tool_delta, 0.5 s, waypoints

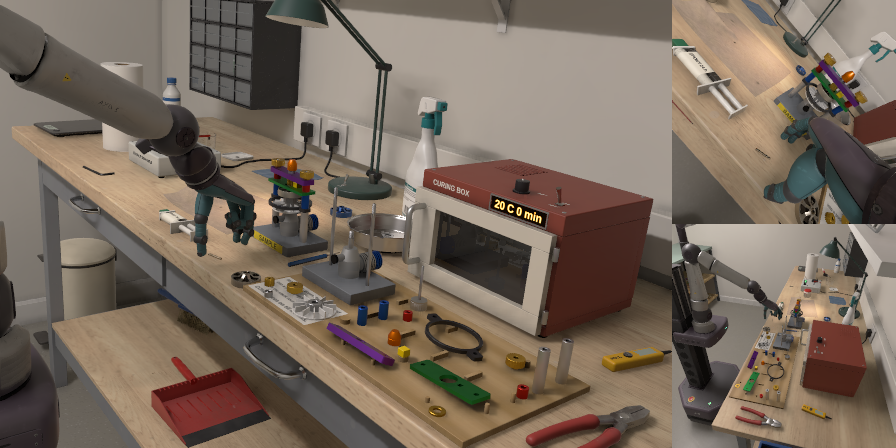R -167 420 1153, 2 100 -2, 61 0 79, 75, tips 15 2 125, 23 91 126, 6 93 125, -10 40 66, -21 39 60. Base. Camera 456, 2 31 95, 100 -7 0

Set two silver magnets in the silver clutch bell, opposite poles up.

R398458491500503496483t500508500i500492500m500489500r500500500l500500499
